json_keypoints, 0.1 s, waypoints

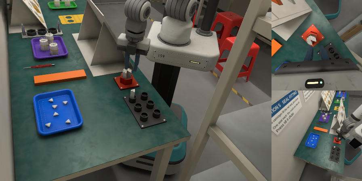R 379 -143 98, 0 -1 -100, 2 100 -1, 24. Camera 1114 -19 579, -77 -10 -62, -20 97 10
{"arm": {"points": [378.4, -141.9, 218.0, 378.4, -164.7, 98.1, 379.3, -120.9, 97.8]}}

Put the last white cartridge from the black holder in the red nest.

{"arm": {"points": [396.9, -136.1, 218.0, 393.4, -158.0, 98.1, 401.3, -115.1, 98.0]}}
